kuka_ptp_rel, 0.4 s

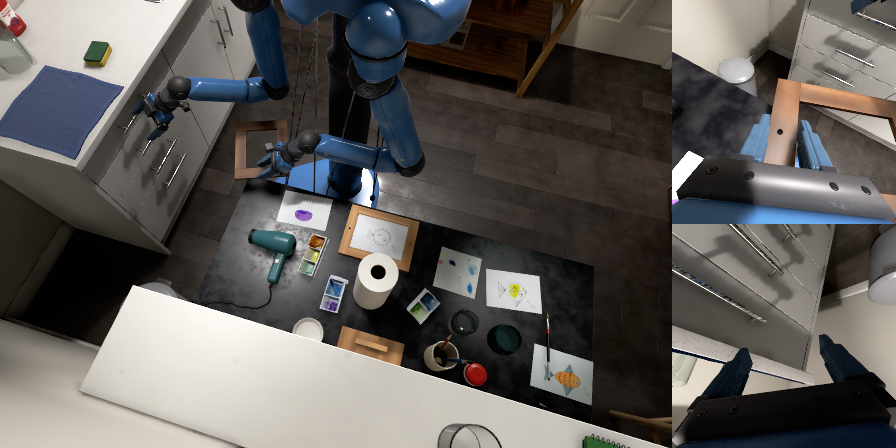R joints 31 -10 121 -4 -61 -26, 462 -457 130, 63 -44 -64, 23 89 -39, 94. L joints -58 -31 129 -16 -51 -159, 294 -39 94, 57 -51 -64, -67 -74 -1, 39. Torso joints 644. Base. Camera 655 618 1244, -31 -26 -91, -68 73 2

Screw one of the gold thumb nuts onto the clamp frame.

R: PTP_REL {A1 -0.34, A2 -0.30, A3 0.54, A4 -0.36, A5 -0.11, A6 0.31}
L: PTP_REL {A1 0.14, A2 -0.46, A3 0.24, A4 0.06, A5 0.42, A6 -0.02}
L: GRIP(0.0)
SET_base({forward -2.7, left 4.7, turn_left 1.08})
